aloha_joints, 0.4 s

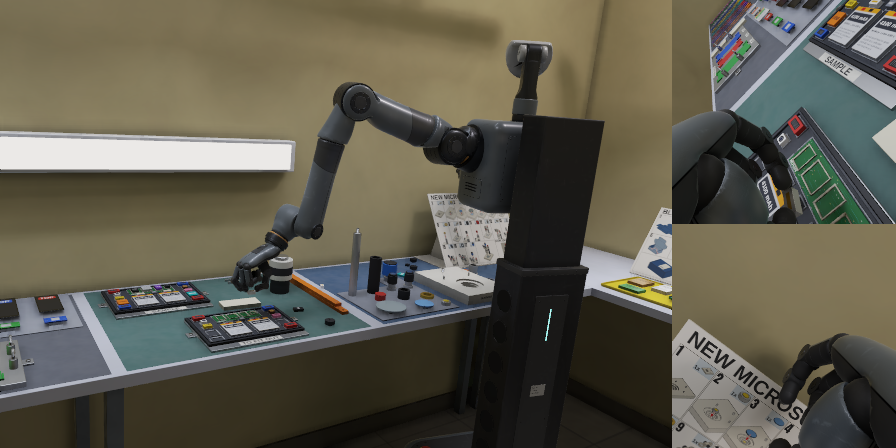R joints 29 34 -12 118 35 -97 23, 587 -209 324, -1 0 -100, 98 22 -1, 16, tips 17 24 108, 26 69 109, 6 44 75, -13 40 67. L joints -5 116 -81 105 32 -30 157, 124 724 78, -10 0 -99, 19 -98 -2, 6, tips 17 -29 108, 25 -59 109, 6 -45 64, -14 -42 57. Torso joints 699. Base. Camera -1288 1035 588, 91 -35 -21, -34 -94 8
[-0.085, 2.022, -1.422, 1.832, 0.555, -0.522, 2.743, 0.07, 0.017, -0.029, 0.108, 0.025, -0.059, 0.109, 0.006, -0.045, 0.064, -0.014, -0.042, 0.057, 0.513, 0.588, -0.201, 2.051, 0.608, -1.691, 0.394, 0.17, 0.017, 0.024, 0.108, 0.026, 0.069, 0.109, 0.006, 0.044, 0.075, -0.013, 0.040, 0.067, 0.699, 0.000, 0.000, 0.000]

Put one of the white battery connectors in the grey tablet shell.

[-0.078, 1.851, -1.419, 1.593, 0.861, -0.524, 2.595, 0.00, 0.018, -0.037, 0.104, 0.024, -0.053, 0.106, 0.006, -0.045, 0.064, -0.013, -0.043, 0.057, 0.512, 0.589, -0.201, 2.051, 0.609, -1.691, 0.393, 0.17, 0.017, 0.024, 0.108, 0.026, 0.069, 0.109, 0.006, 0.044, 0.075, -0.013, 0.040, 0.067, 0.699, 0.000, 0.000, 0.000]
